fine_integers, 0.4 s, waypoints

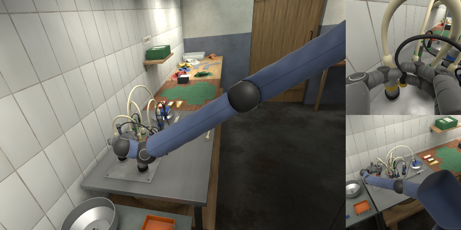R 1083 -582 161, 16 -91 -39, -99 -16 -2, 0, tips 0 -14 158, 15 2 158, -15 15 161. Base. Camera 883 288 701, -8 -88 -47, -98 15 -12
108320,-58169,16059,16370,-14053,11066,8,0,-1381,15763,1517,239,15804,-1517,1514,16102,0,0,0

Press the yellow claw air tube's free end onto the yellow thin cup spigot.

108054,-58235,14385,16366,-13989,11046,0,0,625,14503,1517,-1159,14920,-1517,-514,14967,-5,2,0
